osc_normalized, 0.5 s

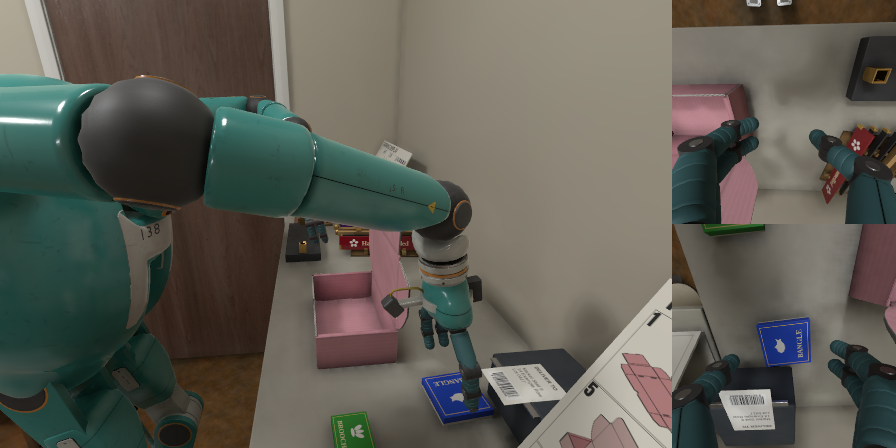R 621 -266 70, 16 1 -99, -2 100 0, 99, tips 0 -58 146, 12 58 147, -12 57 147. L 454 129 132, 20 -4 -98, 7 100 -3, 55, tips 0 37 146, 12 -35 147, -12 -36 146. Base. Camera 430 -646 425, 8 94 -33, 100 -9 -2

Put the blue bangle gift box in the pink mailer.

[0.001, -0.001, 0.002, 0.001, -0.006, 0.001, -0.58, 0.000, 0.000, 0.000, 0.000, 0.000, 0.000, 0.000, 0.000, 0.000, -0.023, 0.041, 0.008, -0.050, 0.046, 0.080, 0.13, 0.000, 0.000, 0.000, 0.000, 0.000, 0.000, 0.000, 0.000, 0.000, 0.000, 0.000, 0.000]
